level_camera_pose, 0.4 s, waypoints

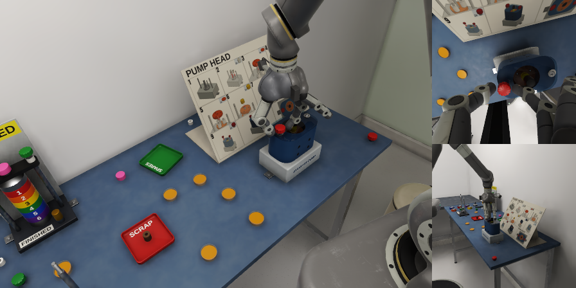R 132 531 636, 3 100 1, 93 -4 36, 32, tips 0 -29 176, 30 120 161, 0 27 178, -30 124 157. Base. Camera 703, -5 68 74, 100 7 0
R533633409503600501593496536032t500500500i500500500m500500500r500500500 B500500500

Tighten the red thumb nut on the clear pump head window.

R533633409501600504534496594032i500503497m500499500
